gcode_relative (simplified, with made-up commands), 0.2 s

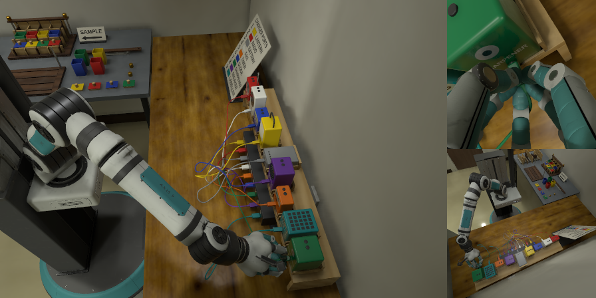R 697 -389 108, 73 0 -68, -68 0 -73, 7, tips 0 -11 146, 11 -4 147, 7 9 147, -8 10 147, -12 -4 147. Base. Camera 509 -632 906, 9 62 -78, 99 -13 1

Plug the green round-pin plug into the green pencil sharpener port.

G91 G1 X0.0 Y0.0 Z0.0 A0.0 B0.0 C0.0 S0.0
